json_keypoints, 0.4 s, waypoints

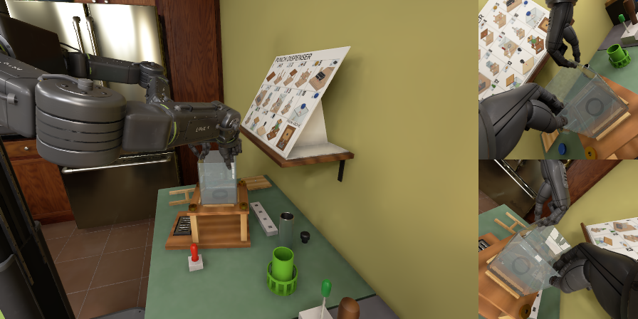R 565 -96 280, 15 8 -99, 27 96 12, 1, tips 13 33 104, 20 46 105, 4 46 106, -9 36 47, -18 35 43. L 496 21 281, 16 8 -98, -95 28 -13, 1, tips 14 -33 104, 21 -46 106, 8 -46 105, -9 -36 47, -19 -36 42. Base. Camera 412 -736 549, 26 90 -36, 96 -28 -2
{"right": {"points": [546.9, -106.3, 398.6, 562.1, -106.2, 279.1, 567.7, -86.2, 281.7], "thumb": [12.8, 32.8, 104.2], "index": [19.8, 46.2, 105.4], "middle": [4.4, 46.5, 105.6], "ring": [-8.7, 35.6, 47.3], "little": [-18.2, 34.8, 43.0]}, "left": {"points": [476.9, 11.7, 399.0, 485.9, 24.4, 279.5, 505.8, 18.6, 282.3], "thumb": [13.7, -32.8, 104.5], "index": [21.2, -46.3, 106.0], "middle": [7.9, -46.4, 105.3], "ring": [-8.9, -35.7, 46.6], "little": [-18.5, -35.5, 42.3]}, "base": [0.0, 0.0, 0.000]}

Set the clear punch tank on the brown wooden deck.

{"right": {"points": [547.6, -105.9, 397.2, 560.2, -114.2, 276.7, 570.1, -77.6, 281.2], "thumb": [12.8, 22.8, 104.2], "index": [19.7, 56.2, 105.3], "middle": [3.8, 57.3, 104.7], "ring": [-8.4, 35.4, 47.4], "little": [-17.8, 34.4, 43.8]}, "left": {"points": [477.1, 11.4, 398.5, 477.3, 26.4, 278.0, 513.7, 15.9, 282.7], "thumb": [12.6, -21.7, 104.4], "index": [21.1, -56.2, 105.5], "middle": [6.9, -56.3, 105.5], "ring": [-8.9, -34.7, 49.6], "little": [-18.5, -34.5, 45.3]}, "base": [0.5, 0.1, 0.000]}
